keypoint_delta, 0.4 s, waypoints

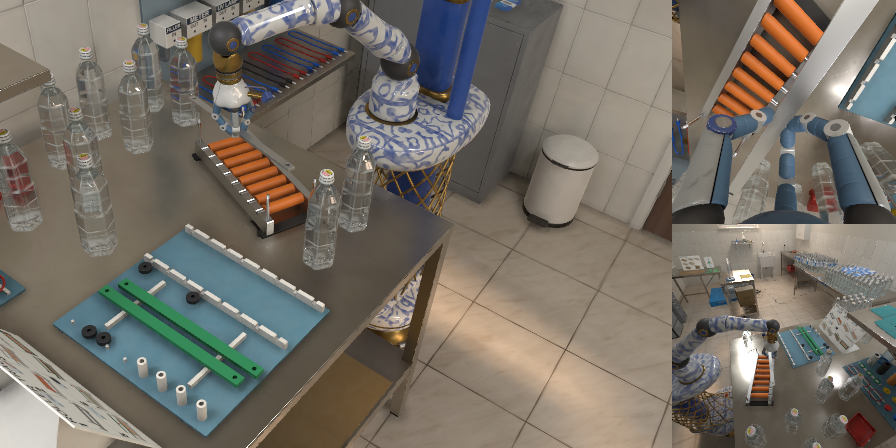R -158 979 1437, 9 100 5, -72 10 -69, 12, tips 0 -21 146, 6 9 141, -6 9 141. Base. Camera 1200, 6 66 75, 100 -9 0

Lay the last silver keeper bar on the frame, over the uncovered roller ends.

R468565518495501492508499513t500524488i487487489m513487489 B500500500
